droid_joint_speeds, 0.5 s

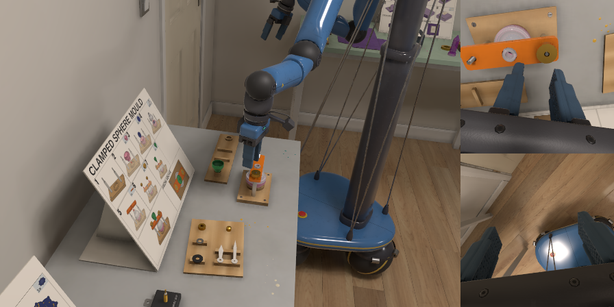R joints -24 1 124 0 -107 -143, 441 -54 974, 28 13 -95, -20 -96 -19, 94. L joints 95 36 64 1 -100 -87, 35 782 924, 1 2 -100, -13 99 2, 33. Torso joints 732. Base. Camera -470 1726 1623, 44 -72 -54, -83 -55 6

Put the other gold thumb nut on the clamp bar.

[0.00, 0.00, 0.01, 0.00, 0.00, 0.00, 0.00, -0.37, -0.27, 0.43, 0.12, 0.00, 0.76, 0.55, 0.000, 0.000, 0.000, 0.000]
